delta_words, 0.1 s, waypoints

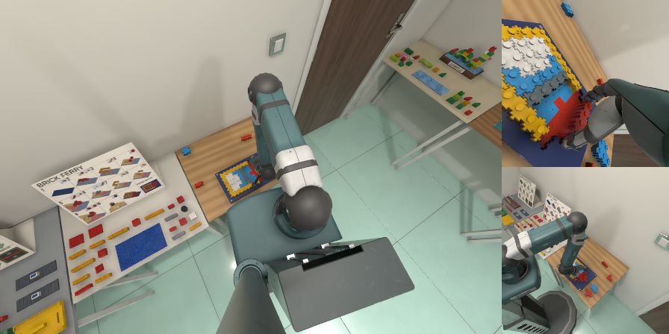R 41 938 426, 20 97 12, -55 1 83, 83, tips 18 -3 124, 22 96 126, 4 94 125. Base. Camera 994, 0 91 42, 100 0 0

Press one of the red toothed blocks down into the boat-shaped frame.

R down 12 away 2 tipaway 0 close 14t499513501i500498500m501490500 B500500500
